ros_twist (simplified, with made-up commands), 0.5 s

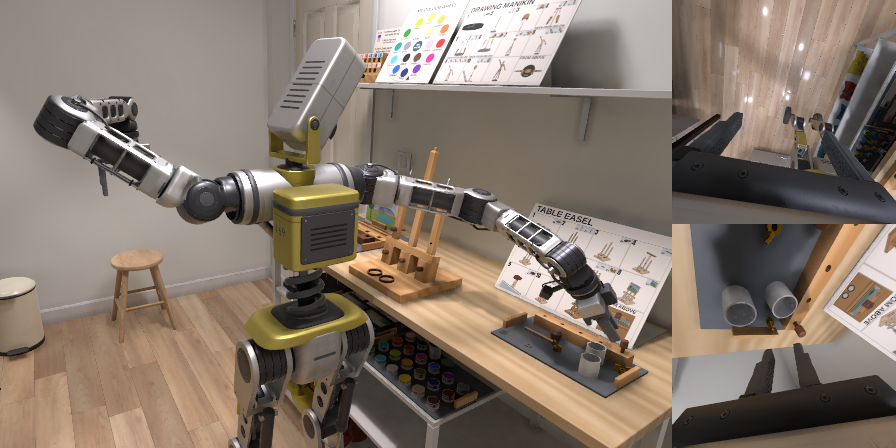R -495 -515 108, -35 -52 -78, 57 -78 26, 27. L 382 315 329, 0 0 -100, 0 -100 0, 110. Base. Camera -925 497 612, 80 -52 -29, -53 -85 3

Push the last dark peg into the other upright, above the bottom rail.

right_twist: {linear: {x: -0.006, y: -0.104, z: -0.020}, angular: {x: 0.27, y: 0.38, z: 0.25}}
right_gripper: {position: 0.027}
left_twist: {linear: {x: 0.000, y: 0.000, z: 0.000}, angular: {x: 0.00, y: 0.00, z: 0.00}}
left_gripper: {position: 0.110}
cmd_vel: {linear: {x: 0.000, y: 0.000}, angular: {z: 0.000}}
